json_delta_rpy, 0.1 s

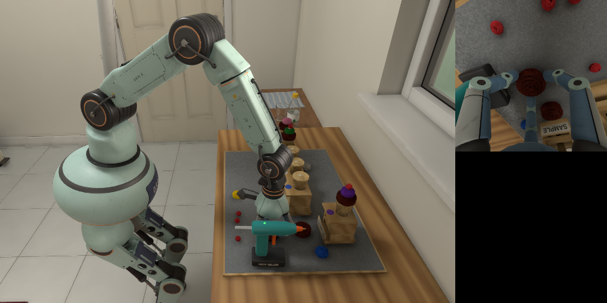R 432 -226 785, -1 0 -100, 80 60 0, 48, tips 0 -32 146, 27 15 146, -29 17 146. Base. Camera 305 -843 1487, 1 83 -56, 100 -3 -3

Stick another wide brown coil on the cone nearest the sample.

{"arm": {"position": {"x": 7.0, "y": 7.3, "z": 21.3}, "rotation": {"roll": 0.0, "pitch": -0.5, "yaw": 0.0}, "grip": 0.23}}
